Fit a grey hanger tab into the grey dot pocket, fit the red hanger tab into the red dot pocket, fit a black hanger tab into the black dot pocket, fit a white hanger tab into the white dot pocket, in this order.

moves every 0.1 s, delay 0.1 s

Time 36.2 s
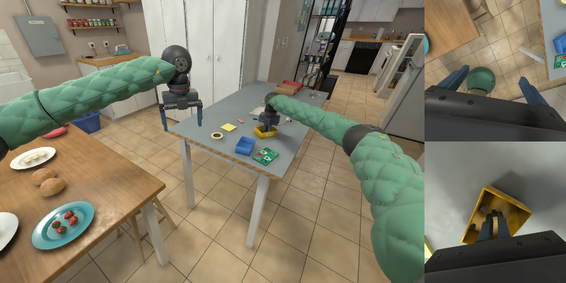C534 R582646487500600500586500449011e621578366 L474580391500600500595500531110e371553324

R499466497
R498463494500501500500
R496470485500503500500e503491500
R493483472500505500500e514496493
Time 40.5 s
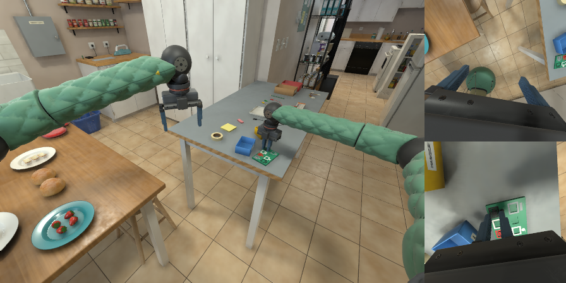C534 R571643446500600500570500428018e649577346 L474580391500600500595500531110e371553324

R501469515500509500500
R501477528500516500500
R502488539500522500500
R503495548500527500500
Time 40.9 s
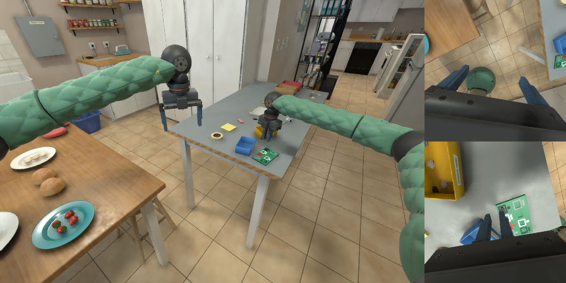C534 R572633455500600500557500418018e646574349 L474580391500600500595500531110e371553325

R503497551500529500500e455504533
R503497550501529500500e454502531
R503497543501526499500e454501529
R502497533501520499500
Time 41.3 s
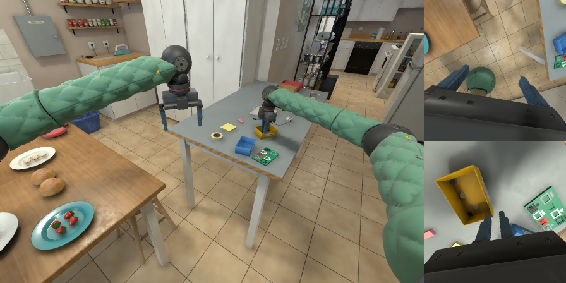C534 R573633475500600499520499402018e632574359 L474580391500600500595500531110e371553324

R501497524501514499500
R501498515502509500500
R500498509501506500500
R501498504
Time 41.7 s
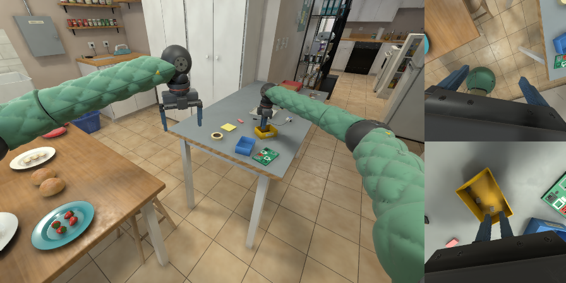C534 R574633485500600500501500400018e622574366 L474580391500600500595500531110e371553324

R500498502
R499498501501501500500
hold
hold
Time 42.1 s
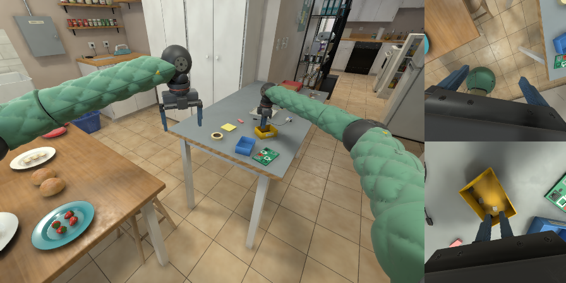C534 R574633486500600500499500400018e620574367 L475580391500600500595500531110e371553324

R500498499
hold
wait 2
R499506498
R499516498
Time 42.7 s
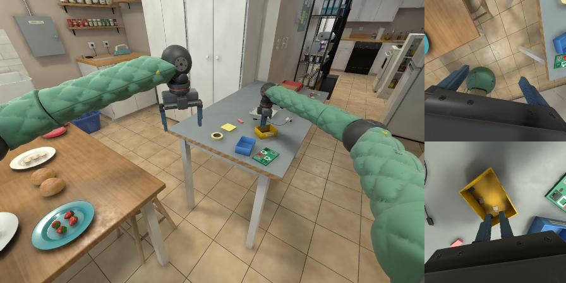C534 R574633486500600500499500400018e620574367 L475580391500600500595500531110e371553324

R499524499
R499525499
R499519499
R500511498
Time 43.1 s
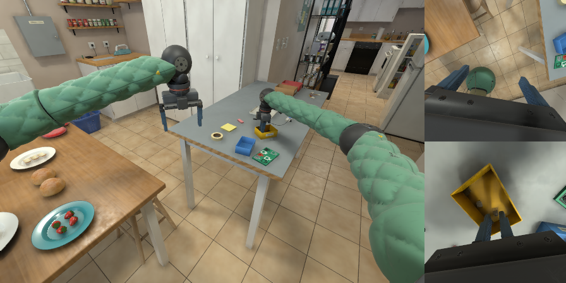C534 R574642487500600500499500400018e618578367 L475580391500600500595500531110e371553324

R500503498
R499501498
R499499499
hold
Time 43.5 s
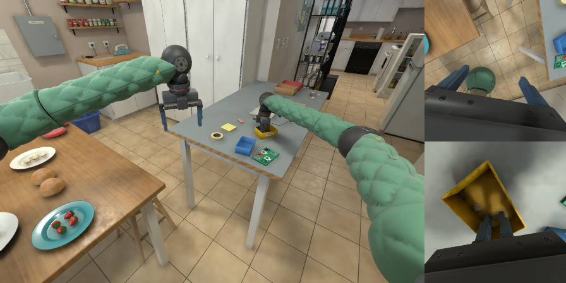C534 R574646486500600500499500400018e618580366 L475580391500600500595500531110e371553324

hold
hold
hold
R500497498500501499497
hold
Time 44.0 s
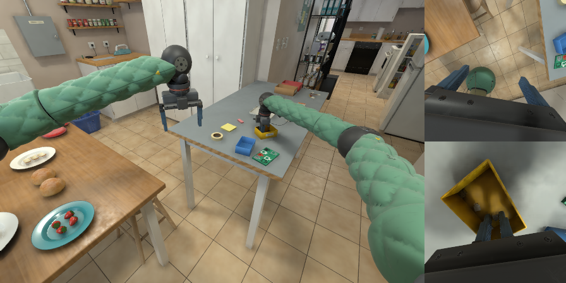C534 R574646487500600500499500400018e618580366 L475580391500600500595500531110e371553324

R499498499500500500497
R499498499
R499498499500500500497
hold
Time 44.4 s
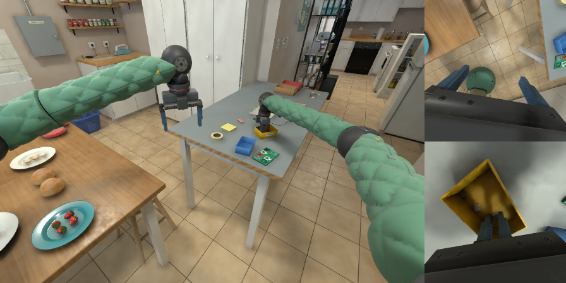C534 R574646487500600500498500400011e618580367 L475580391500600500595500531110e371553324

R500497498500500500497
hold
hold
hold
R499489499e487497507
